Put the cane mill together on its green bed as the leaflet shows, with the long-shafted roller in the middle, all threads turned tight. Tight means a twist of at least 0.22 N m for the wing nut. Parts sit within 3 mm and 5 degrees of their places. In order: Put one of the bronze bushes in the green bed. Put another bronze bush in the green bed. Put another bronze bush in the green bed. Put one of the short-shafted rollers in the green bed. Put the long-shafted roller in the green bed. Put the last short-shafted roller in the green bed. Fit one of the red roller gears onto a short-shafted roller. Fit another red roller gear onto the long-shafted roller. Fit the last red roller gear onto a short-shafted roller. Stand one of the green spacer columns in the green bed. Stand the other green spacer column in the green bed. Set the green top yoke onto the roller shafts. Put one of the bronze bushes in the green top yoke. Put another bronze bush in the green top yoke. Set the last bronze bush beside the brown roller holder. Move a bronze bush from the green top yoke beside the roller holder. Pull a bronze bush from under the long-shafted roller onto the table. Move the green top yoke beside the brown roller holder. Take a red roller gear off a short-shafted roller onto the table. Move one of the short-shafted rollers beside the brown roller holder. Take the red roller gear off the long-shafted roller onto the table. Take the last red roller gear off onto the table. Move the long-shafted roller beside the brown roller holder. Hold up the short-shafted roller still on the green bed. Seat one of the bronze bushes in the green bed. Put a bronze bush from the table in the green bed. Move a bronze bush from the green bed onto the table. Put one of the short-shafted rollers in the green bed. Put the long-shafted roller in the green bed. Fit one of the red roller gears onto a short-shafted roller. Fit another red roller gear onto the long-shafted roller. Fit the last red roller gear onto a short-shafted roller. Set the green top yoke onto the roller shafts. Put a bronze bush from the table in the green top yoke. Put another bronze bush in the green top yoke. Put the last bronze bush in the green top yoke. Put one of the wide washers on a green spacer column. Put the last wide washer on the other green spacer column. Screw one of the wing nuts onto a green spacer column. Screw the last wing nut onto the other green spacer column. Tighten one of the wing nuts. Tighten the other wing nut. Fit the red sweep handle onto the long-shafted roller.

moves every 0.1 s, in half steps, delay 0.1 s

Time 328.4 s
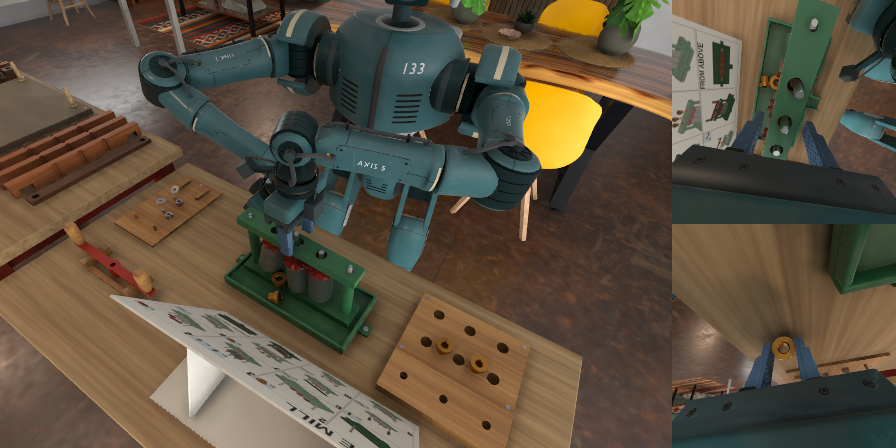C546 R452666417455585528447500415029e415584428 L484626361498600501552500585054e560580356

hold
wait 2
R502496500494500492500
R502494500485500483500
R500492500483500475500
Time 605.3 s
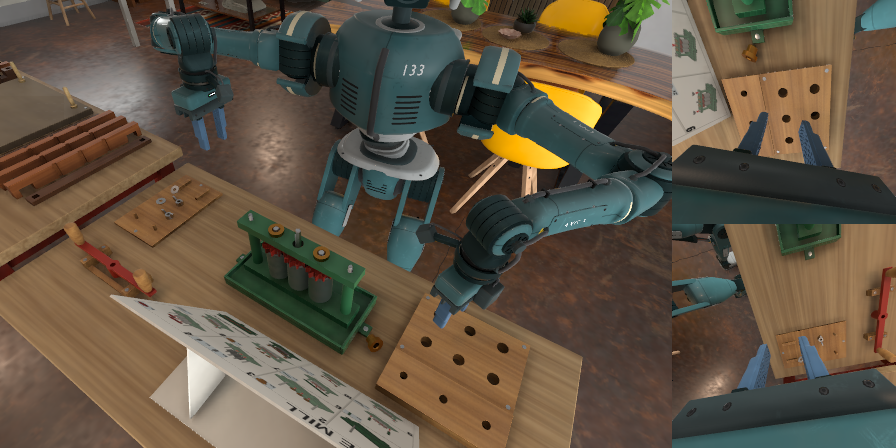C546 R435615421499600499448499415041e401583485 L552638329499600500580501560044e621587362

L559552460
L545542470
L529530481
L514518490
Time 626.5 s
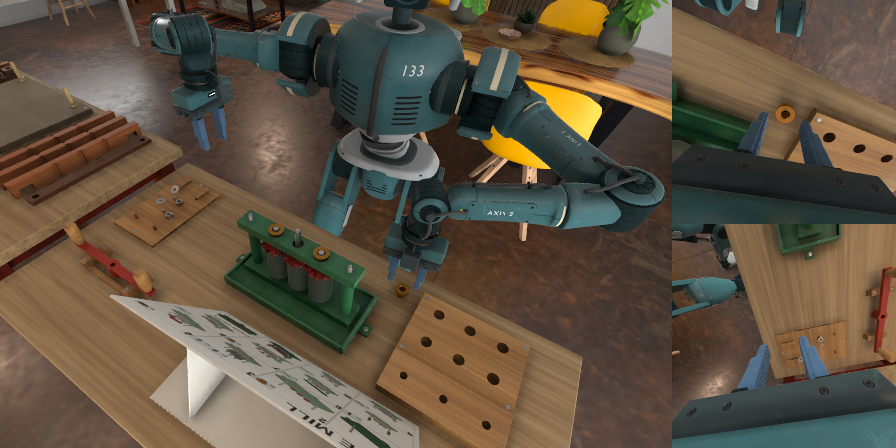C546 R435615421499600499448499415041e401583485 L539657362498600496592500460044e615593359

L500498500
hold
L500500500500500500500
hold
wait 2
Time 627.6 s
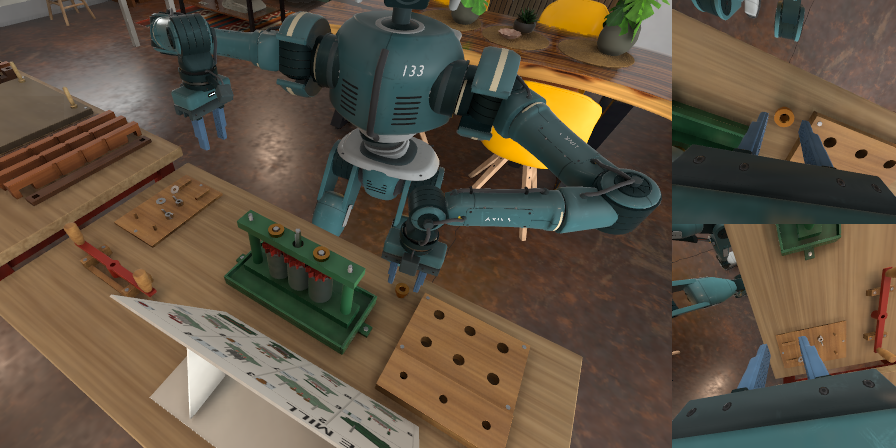C546 R435615421499600499448499415041e401583485 L539660362500600499592500461044e614594359

L500524500
L500514500
hold
hold
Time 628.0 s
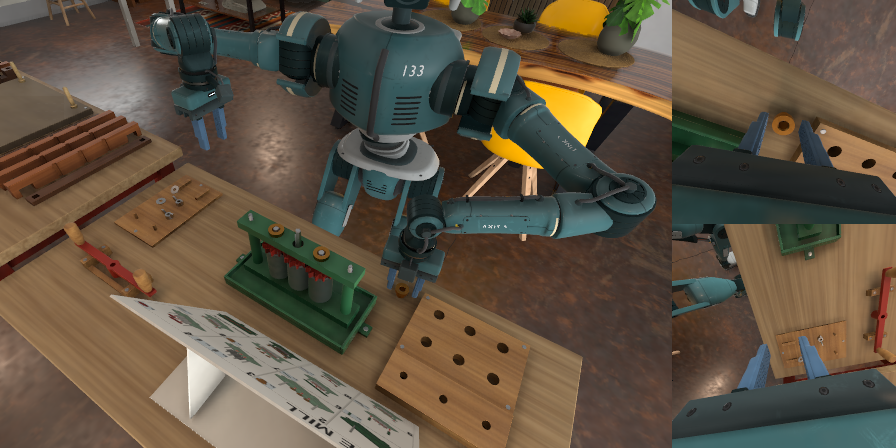C546 R435615421499600499448499415041e401583485 L539665362500600499592500461044e614596359

L500500500500500500460
L500500500500500500460
L500500500500500500460
hold
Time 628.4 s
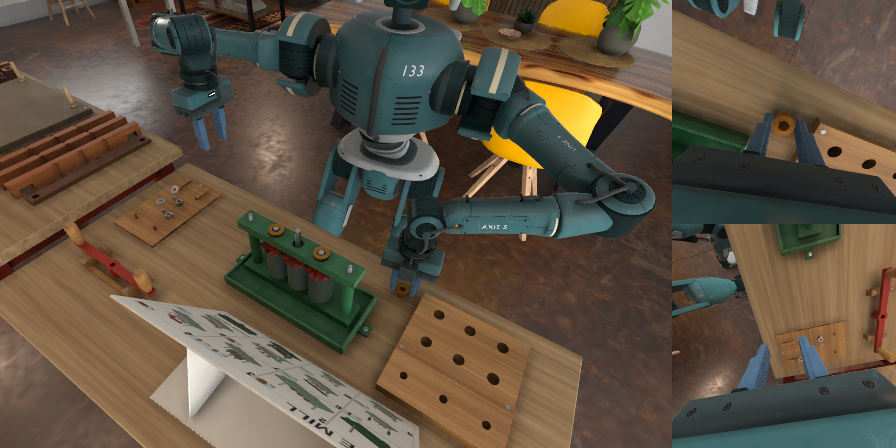C546 R435615421499600499448499415041e401583485 L539665362500600499592500461030e614596359

hold
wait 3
L500488500
L500474500e500480498
L496466500
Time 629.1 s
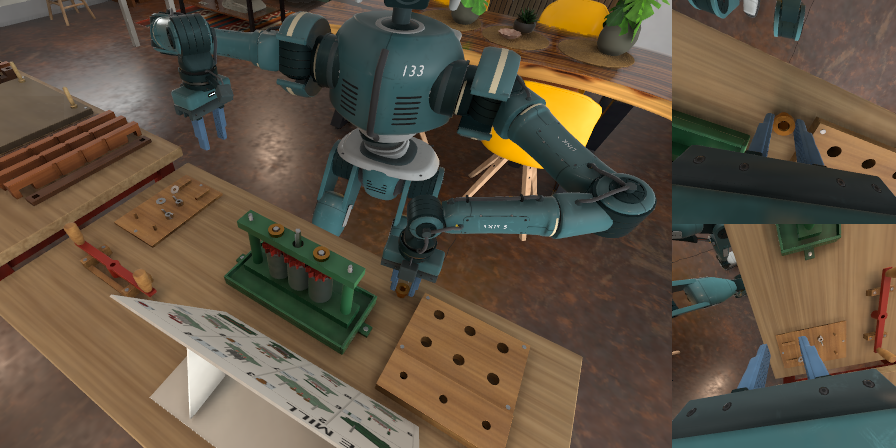C546 R435615421499600499448499415041e401583485 L539664362500600499592500461029e614596359

L492462500
L480454501502496500500
L466448499502494500500
L448438500500490500500
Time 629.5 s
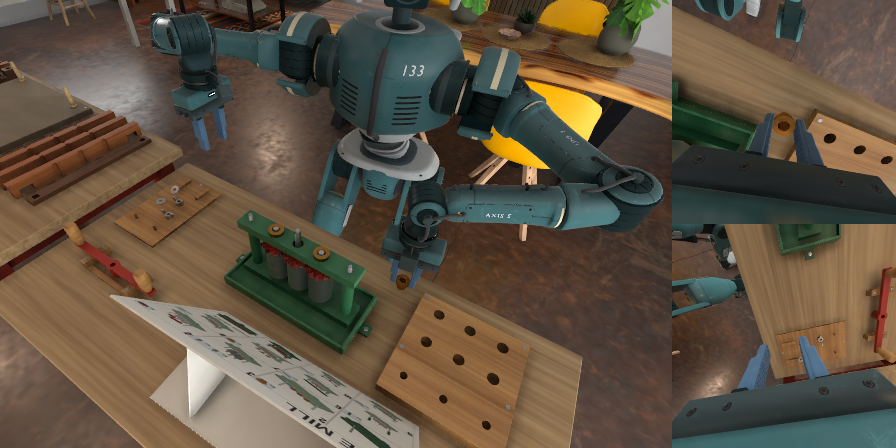C546 R435615421499600499448499415041e401583485 L536654362500600499593500463029e610590357

L436430498500488500500
L428426499500488500500
L426426499500488500500
L424428499500488500500
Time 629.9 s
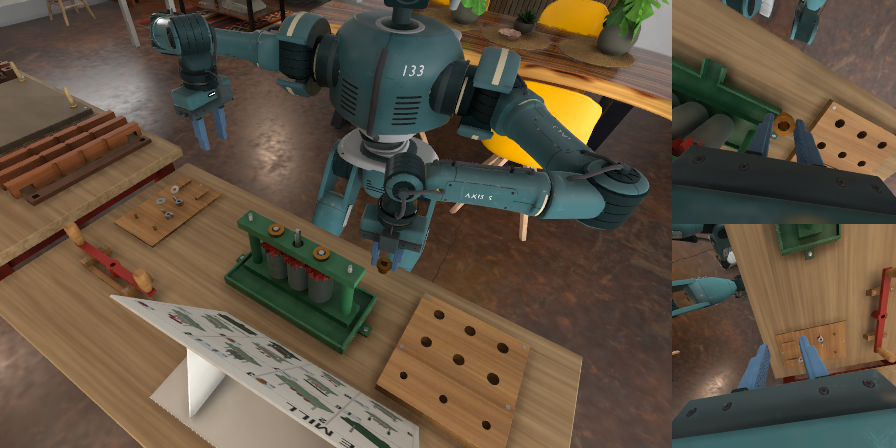C546 R435615421499600499448499415041e401583485 L524641362500600499595500470029e599586354

L424430499500490500500e420456497
L424430499500488500500
L422432499500488500500
L424440501500488502500
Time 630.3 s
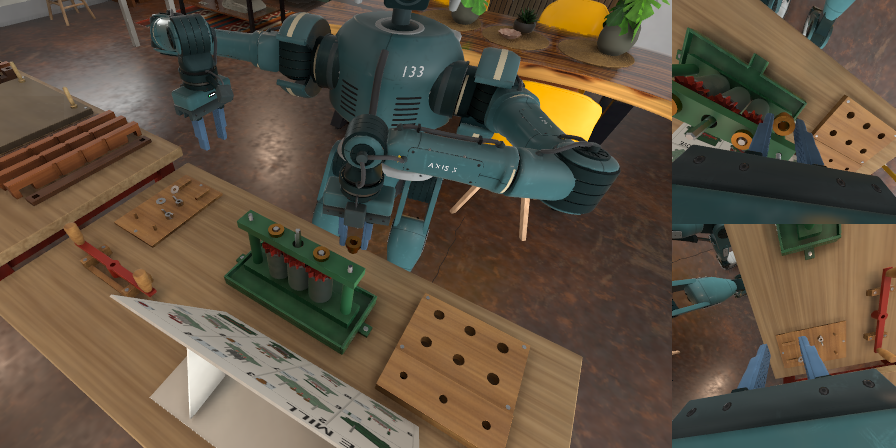C546 R435615421499600499448499415041e401583485 L508626362501600499598499478029e582577353

L428448501500488502500
L434458498500490500500
L442470498500490500500
L454484500500492502500
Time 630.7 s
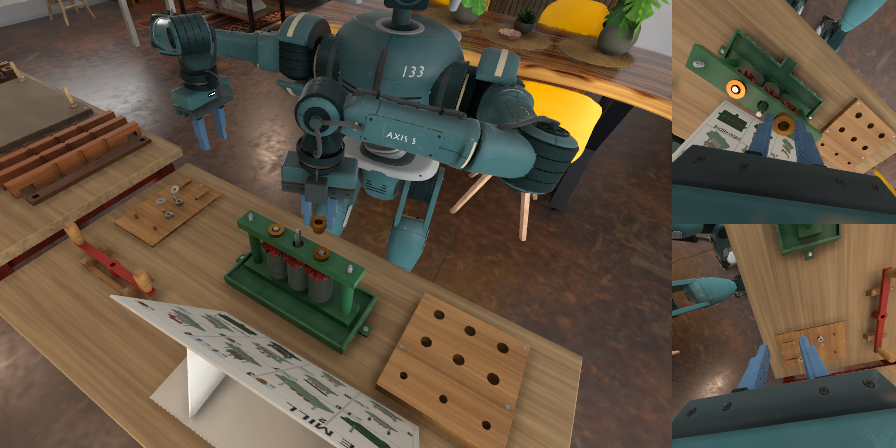C546 R435615421499600499448499415041e401583485 L492614362501600500599499487029e566571356

L466494499498494502500
L480502499498496500500
L490506498500498500500
hold
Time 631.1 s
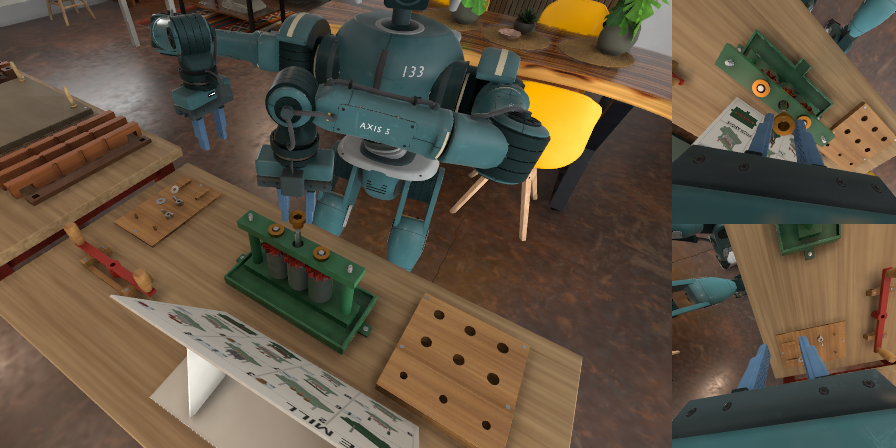C546 R435615421499600499448499415041e401583485 L484612362500600499600500492029e558570358

hold
hold
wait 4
L500502502
L502504504498500500500
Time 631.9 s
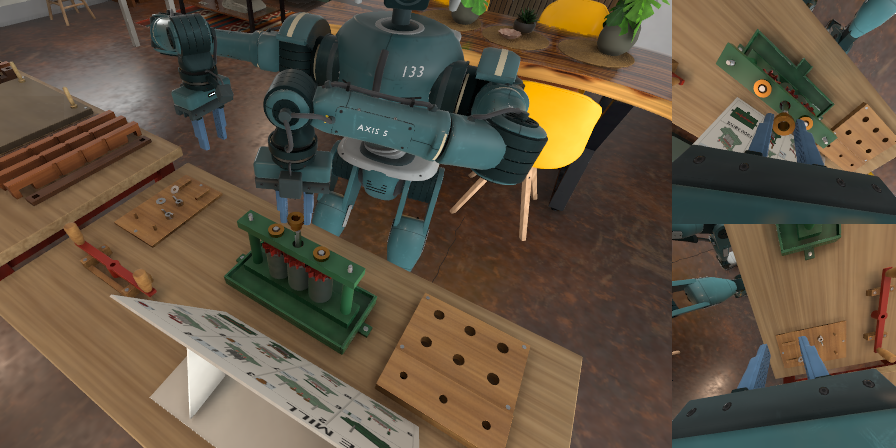C546 R435615421499600499448499415041e401583485 L484613361500600499600500492029e558570358

L504504504496500500500
L502506502
L500506500
L500508500
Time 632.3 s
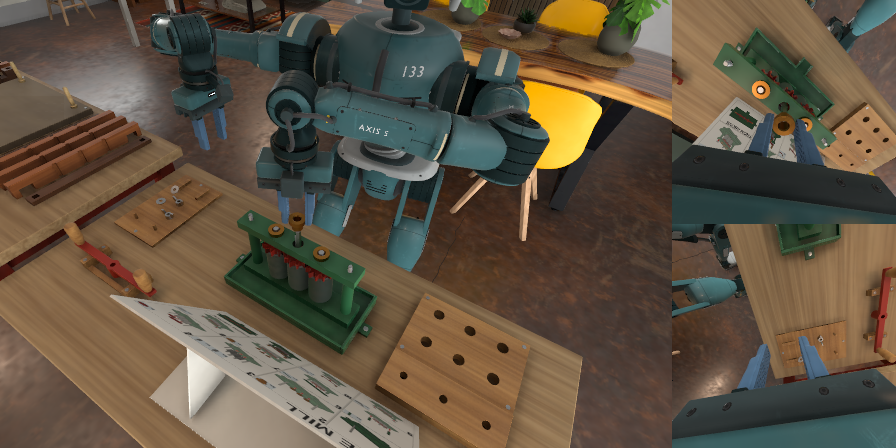C546 R435615421499600499448499415041e401583485 L484614362500600497600500492029e559571358

L500508500
L500508500e502496500
L500508500
L500506502
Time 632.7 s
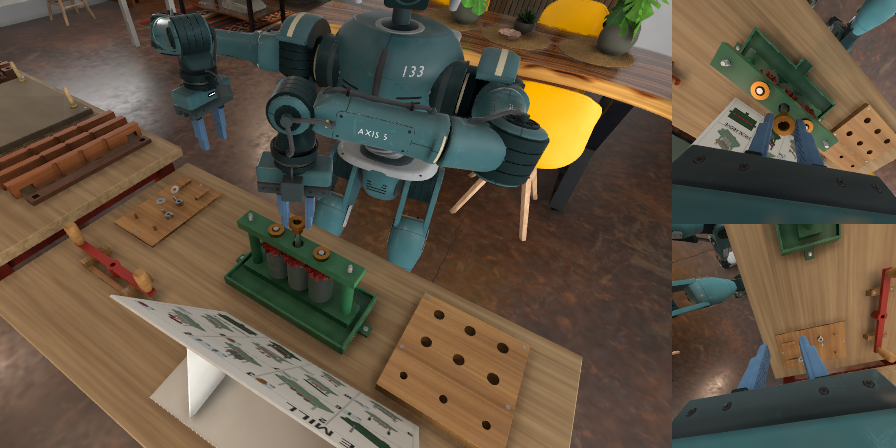C546 R435615421499600499448499415041e401583485 L484616362500600498600500492029e559571358

L500506500
L500506500
L500508500
L500508500
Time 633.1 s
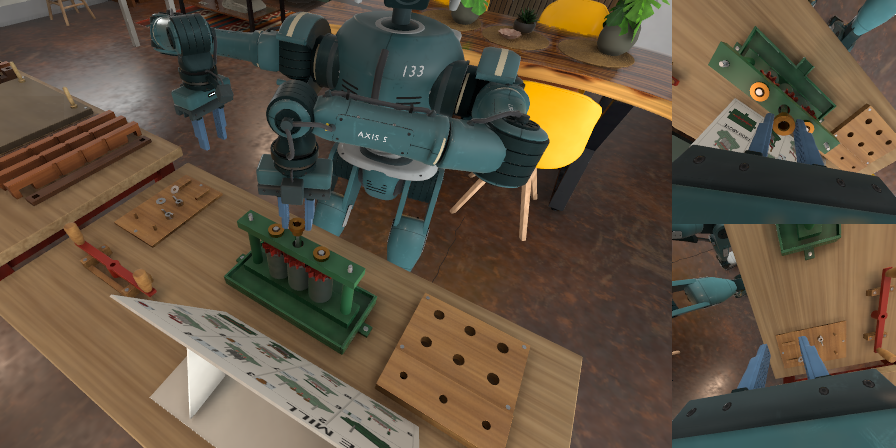C546 R435615421499600499448499415041e401583485 L484617362500600497600500492029e559571358

L502506500
L502506500
L500508500
L498508500
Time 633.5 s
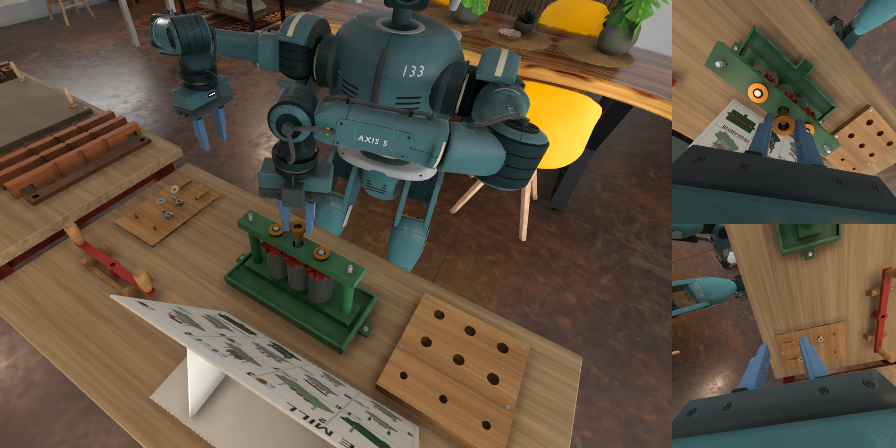C546 R435615421499600499448499415041e401583485 L484619362500600498600500492029e559572357

L500506500
L500506500
L500506500500498500500
L500506500500492500500
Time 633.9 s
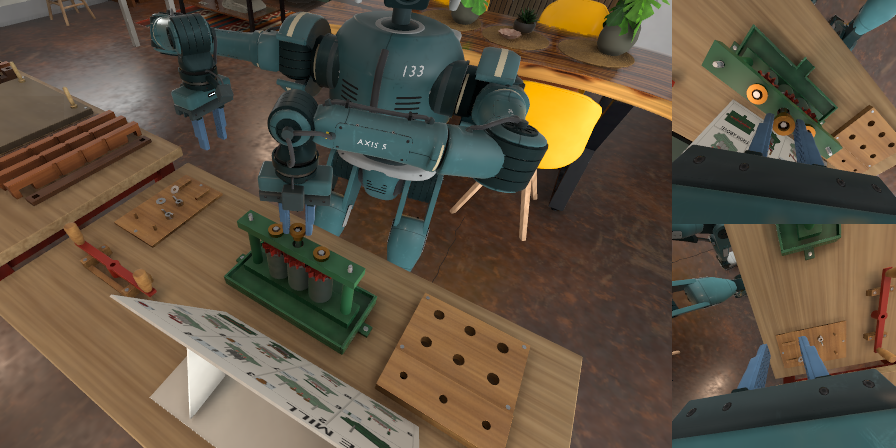C546 R435615421499600499448499415041e401583485 L484620362500600498600500492029e559573357

L500506500500486500500
L500508500500478500500
L500508500500474500500
L500506500500472500500
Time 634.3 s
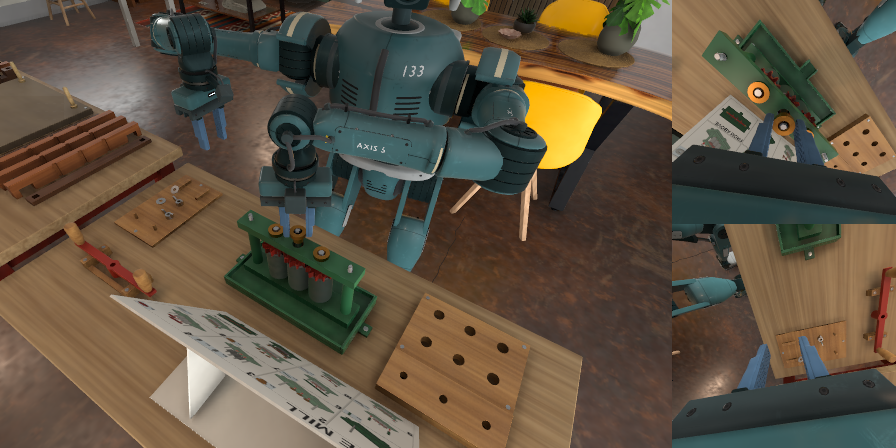C546 R435615421499600499448499415041e401583485 L484622362500600498600500505029e559574357

L500506500500472500500
L500508500500472500500
L500508500500472500500
L500506502500472500500
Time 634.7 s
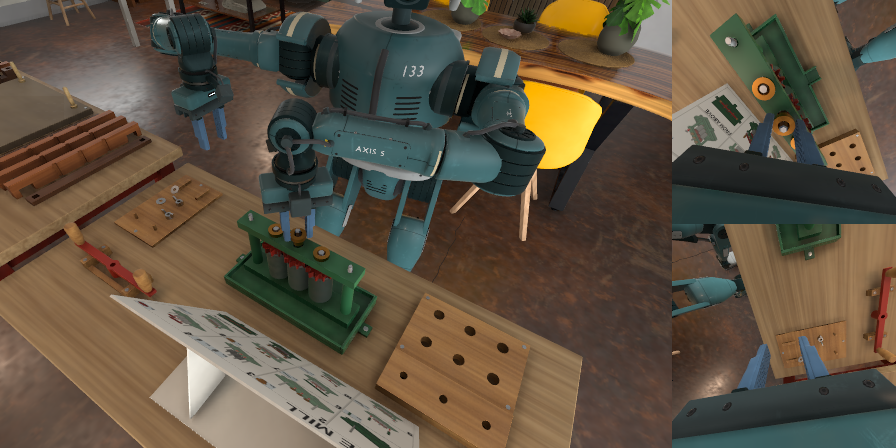C546 R435615421499600499448499415041e401583485 L484624362500600497597500526029e559575357

L500506502500474502500e502494500
L500506500500476502500
L500506500500482500500
L500508500
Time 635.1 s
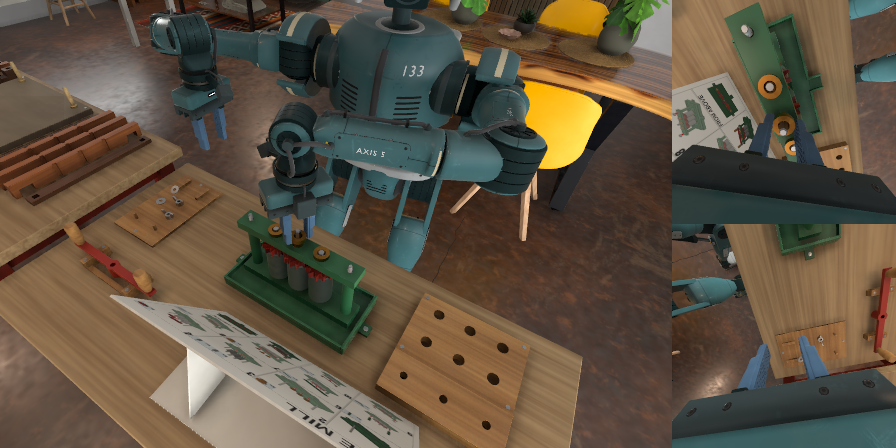C546 R435615421499600499448499415041e401583485 L484625362500600497590501544029e559574357

L500508500
L500508500500500500500
L500506500
L500506500
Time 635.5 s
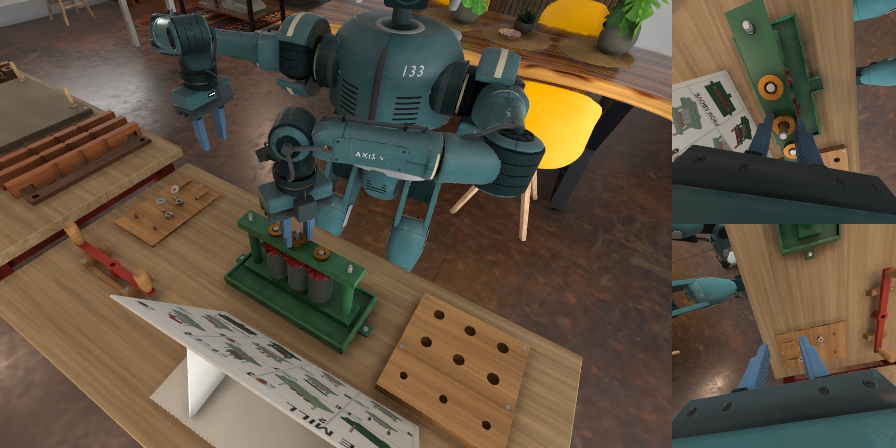C546 R435615421499600499448499415041e401583485 L484627362500600497589501546029e559575357

L500506500
L500506500
L500504500
hold
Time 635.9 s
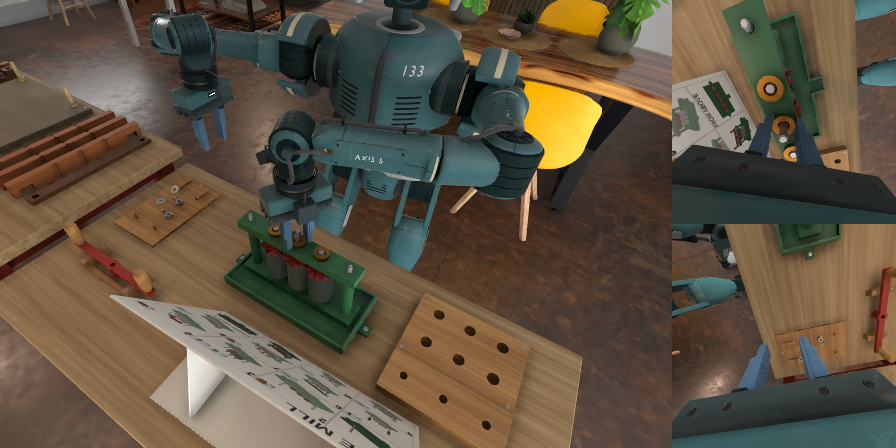C546 R435615421499600499448499415041e401583485 L484628362500600497589501545029e559576357

hold
R496492500500506500497 L500500500500500500512
R492486500500514500500
R482488503500526500500 L500488500
R470498505500540500500 L500474500
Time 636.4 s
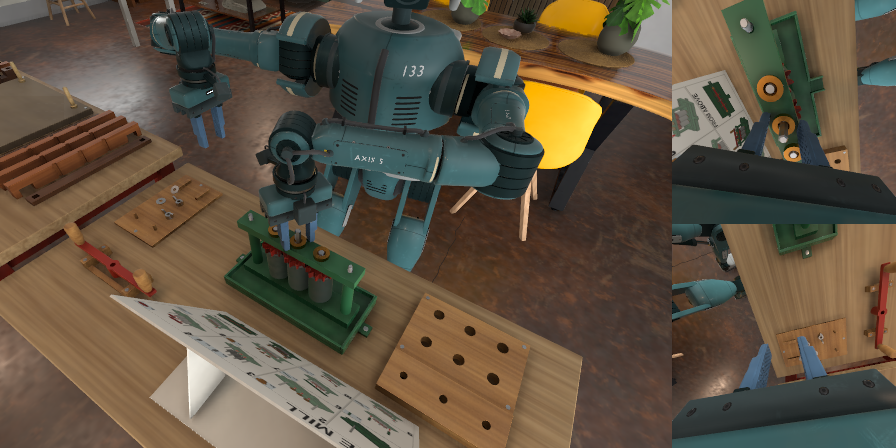C546 R434613421499600499444499417038e401583485 L484628362500600497589501545041e559576357

R460512505500554500500 L500460500
R454528508500562500500 L502454502
R446542508500570500500 L506460500
R438554510500576500500 L516472499
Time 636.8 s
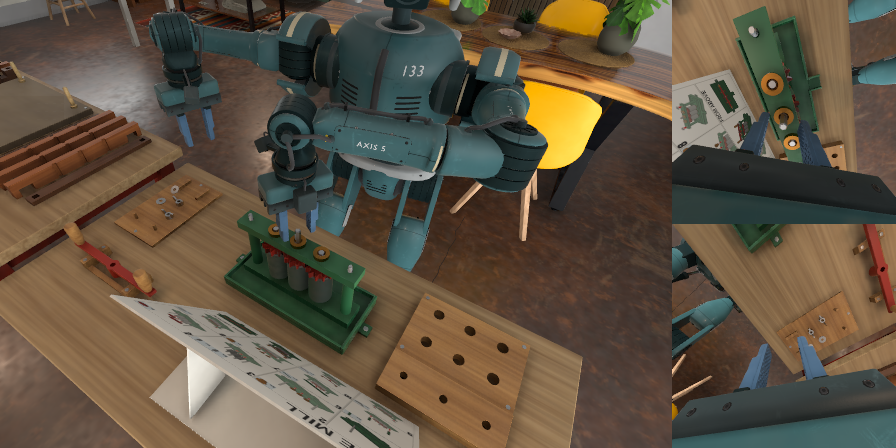C546 R426616423499600499417499444038e402584490 L484621362500600497589501545041e559572357

R432566510500580500500 L532480497
R430572511498582500500 L548484496
R432576510498584500500 L568486496e566488488
R432580510500584500500 L584488495502500500500
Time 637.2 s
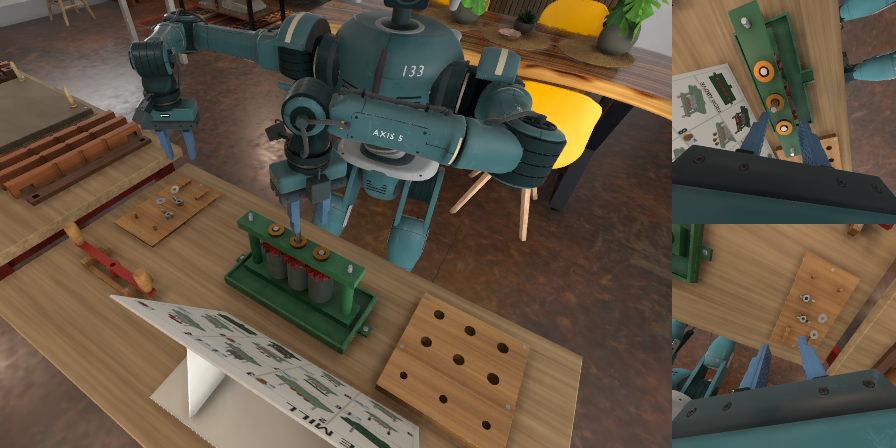C546 R412629425500600499400500500038e404586499 L491615362500600497589501546041e565570356

R432582510500582500500 L596490493
R434582510500582500500 L602494492
R440576510500578500500 L604494494
R448566508500570502500 L604496494e602502510
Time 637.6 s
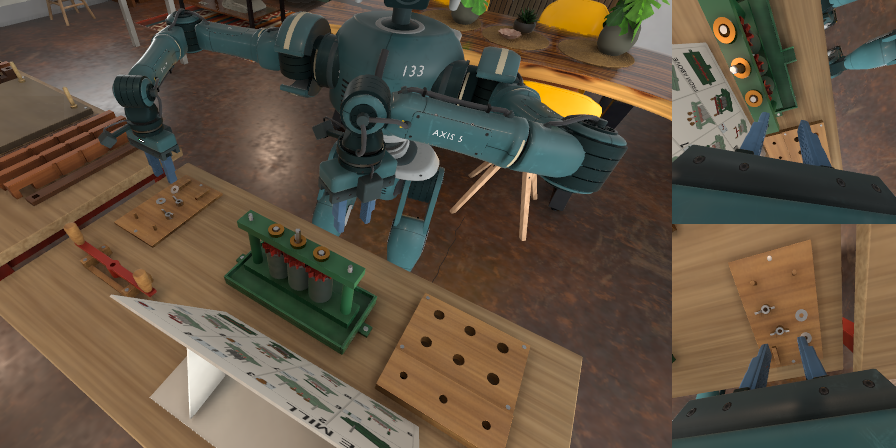C546 R397647427500600499419501559038e405587502 L510613360500600498589501546041e585570354

R462550505500552502500 L604498492
R476534503500534502500 L604498492
R488520502498520500500 L604496494
R496512500498508500500 L604496494
